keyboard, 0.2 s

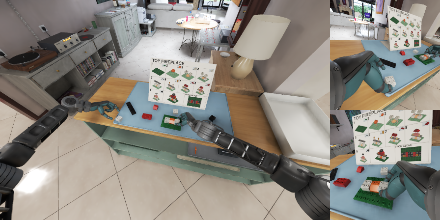R 79 586 379, -67 72 18, 25 -1 97, 14, tips 16 27 124, 15 66 125, 7 45 63, -10 44 55. L -324 566 422, 63 72 -28, -41 1 -91, 34, tips 15 -13 124, 15 -81 125, 6 -43 74, -10 -40 66. Base. Camera 618, 0 78 63, 100 0 0

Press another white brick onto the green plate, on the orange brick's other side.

R> d1 f9 s2 x14
